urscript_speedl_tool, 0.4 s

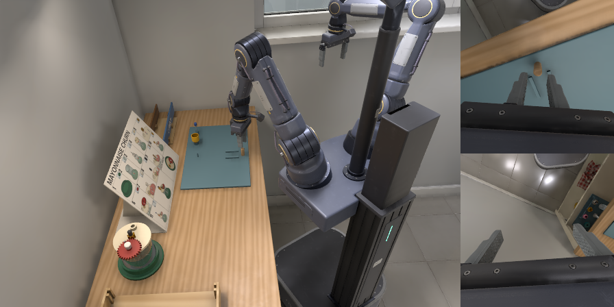R 395 664 1363, 0 100 0, -87 0 -50, 110. L -10 918 1146, 1 100 0, -42 0 -91, 30. Base. Camera 1001, -4 65 76, 100 7 0

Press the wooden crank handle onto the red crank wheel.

speedl(in_tool([0.000, 0.000, 0.000, 0.00, 0.00, 0.00]), a=5) # right
rq_move(0) # right
speedl(in_tool([0.002, 0.000, 0.029, -0.01, -0.01, 0.01]), a=5) # left
rq_move(185) # left
set_base([0.000, 0.000, 0.000])
